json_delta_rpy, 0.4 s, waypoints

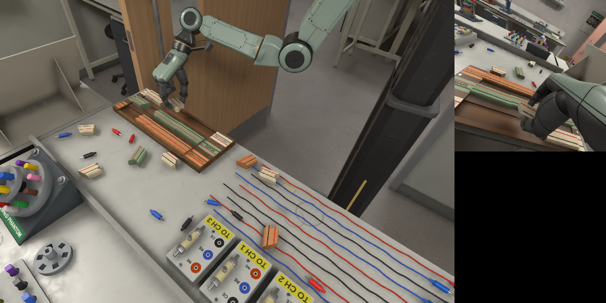R 547 251 78, -16 7 -98, 39 92 0, 16, tips 20 32 148, 20 81 150, 8 54 75, -13 51 68. Base. Camera 35 852 637, 31 -62 -72, -88 -48 3

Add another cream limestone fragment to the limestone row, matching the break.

{"arm": {"position": {"x": 50.8, "y": -22.3, "z": -13.8}, "rotation": {"roll": -0.2, "pitch": -0.6, "yaw": 10.1}, "grip": 0.01, "thumb": {"thumb_x": 0.9, "thumb_y": 15.5, "thumb_z": -4.2}, "index": {"index_x": 2.2, "index_y": -14.9, "index_z": -3.7}, "middle": {"middle_x": 0.0, "middle_y": 0.0, "middle_z": -0.1}, "ring": {"ring_x": 0.0, "ring_y": -0.8, "ring_z": 0.4}}, "base": {"forward": -0.2, "left": 0.0, "turn_left": 0.0}}
